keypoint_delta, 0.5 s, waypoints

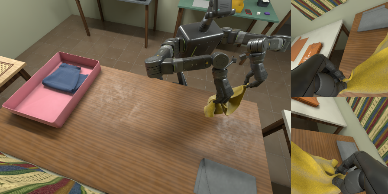R 408 618 422, 0 100 0, 48 0 -88, 1, tips 18 38 124, 21 56 127, 8 53 126, -12 47 122, -27 49 109. L 607 618 521, 0 100 0, -42 0 91, 1, tips 17 -35 125, 21 -52 126, 3 -50 127, -13 -47 122, -28 -49 109. Base. Camera 870, 2 82 57, 100 -2 0

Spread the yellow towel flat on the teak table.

R501500500502499497497499504t504544473i498473486m496486492r500500500l500500500 L501500500502500497498500505t505453472i497526487m502515491r500501500l500500500 B488486423
